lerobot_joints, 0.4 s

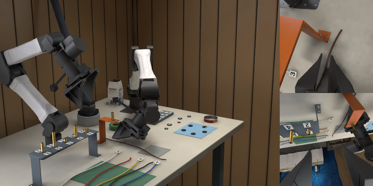R joints 3 -49 119 73 83 -2, 200 -274 200, 60 15 -79, -15 99 7, 75. L joints 52 50 68 62 53 52, 227 -125 24, -47 -37 -80, -9 93 -37, 21. Camera 1202 -1544 686, -50 82 -27, 86 51 -2
{"right_j1.pos": 2.8, "right_j2.pos": -49.4, "right_j3.pos": 118.7, "right_j4.pos": 73.1, "right_j5.pos": 83.3, "right_j6.pos": -1.8, "right_grip.pos": 100, "left_j1.pos": 52.1, "left_j2.pos": 49.6, "left_j3.pos": 68.5, "left_j4.pos": 62.1, "left_j5.pos": 53.4, "left_j6.pos": 51.7, "left_grip.pos": 28}

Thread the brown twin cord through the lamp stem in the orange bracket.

{"right_j1.pos": 2.8, "right_j2.pos": -49.4, "right_j3.pos": 118.8, "right_j4.pos": 73.1, "right_j5.pos": 83.3, "right_j6.pos": -1.8, "right_grip.pos": 100, "left_j1.pos": 51.2, "left_j2.pos": 50.1, "left_j3.pos": 70.2, "left_j4.pos": 60.0, "left_j5.pos": 51.2, "left_j6.pos": 52.2, "left_grip.pos": 28}
